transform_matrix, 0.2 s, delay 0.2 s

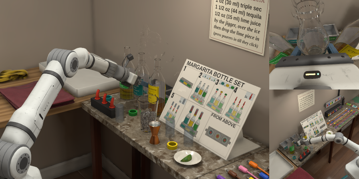R 733 529 117, 84 20 -51, 23 -97 0, 77. Base. Camera 23 -1228 865, 33 86 -38, 93 -36 0
matrix: 0.493 0.232 0.839 0.733 0.118 -0.973 0.199 0.529 0.862 0.001 -0.507 0.117; gripper: 0.077
base: 0.000 0.000 0.000

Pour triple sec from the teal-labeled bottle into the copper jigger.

matrix: 0.489 0.232 0.841 0.733 0.112 -0.973 0.203 0.529 0.865 -0.005 -0.501 0.117; gripper: 0.095
